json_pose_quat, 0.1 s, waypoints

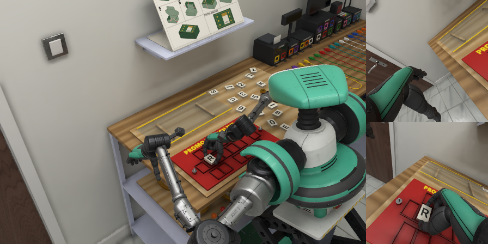R 382 147 886, -1 29 -96, 100 4 0, 25, tips 15 19 124, 15 73 125, 6 45 65, -10 42 58, -21 41 53. L 419 414 981, -1 0 -100, -100 0 1, 96, tips 15 12 123, 21 -106 124, 4 -106 125, -13 -107 122, -28 -104 102. Base. Camera -387 874 1898, 62 -48 -62, -64 -77 -5
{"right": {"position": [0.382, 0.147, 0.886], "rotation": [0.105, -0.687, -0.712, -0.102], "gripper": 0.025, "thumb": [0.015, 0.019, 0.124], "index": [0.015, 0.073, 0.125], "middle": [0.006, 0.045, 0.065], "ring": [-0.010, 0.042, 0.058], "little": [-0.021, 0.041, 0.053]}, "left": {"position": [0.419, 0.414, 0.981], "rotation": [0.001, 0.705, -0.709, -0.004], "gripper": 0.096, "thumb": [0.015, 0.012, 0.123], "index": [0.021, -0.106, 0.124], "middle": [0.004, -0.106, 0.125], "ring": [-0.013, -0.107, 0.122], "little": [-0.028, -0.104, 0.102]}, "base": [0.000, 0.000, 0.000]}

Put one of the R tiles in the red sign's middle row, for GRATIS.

{"right": {"position": [0.382, 0.147, 0.876], "rotation": [0.105, -0.687, -0.712, -0.103], "gripper": 0.026, "thumb": [0.015, 0.017, 0.124], "index": [0.015, 0.075, 0.125], "middle": [0.006, 0.045, 0.066], "ring": [-0.010, 0.043, 0.058], "little": [-0.021, 0.041, 0.052]}, "left": {"position": [0.419, 0.414, 0.982], "rotation": [0.000, 0.708, -0.707, 0.000]}}
